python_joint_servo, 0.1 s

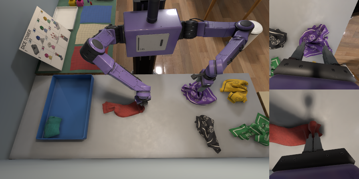R joints 125 18 42 109 -47 -59 64, 445 -85 823, 0 0 -100, -31 95 0, 7. L joints 129 76 58 128 66 109 -83, 391 287 932, 0 0 -100, -99 12 0, 61. Torso joints 675. Base. Camera 766 -151 1757, -42 2 -91, 8 100 -1
right.servo_j([2.188, 0.317, 0.732, 1.906, -0.815, -1.023, 1.114])
right.gripper.move(0.007)
left.servo_j([2.258, 1.332, 1.011, 2.239, 1.148, 1.905, -1.447])
left.gripper.move(0.061)
torso.move(0.675)
base.move(0.000, 0.000, 0.000)

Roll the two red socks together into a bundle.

right.servo_j([2.226, 0.340, 0.740, 1.914, -0.772, -1.060, 1.116])
right.gripper.move(0.004)
